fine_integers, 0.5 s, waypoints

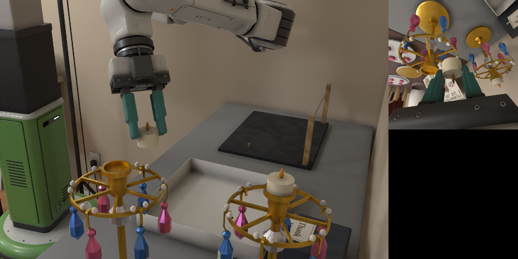R 522 -454 1109, 32 -43 -84, 80 60 1, 36. Base. Camera 759 -1019 1367, -24 89 -39, 96 27 1
52216,-45427,110922,11764,23327,-3346,3609,0,0,0

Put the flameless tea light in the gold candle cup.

49318,-52020,110457,13060,22643,-3797,3027,1,3,2
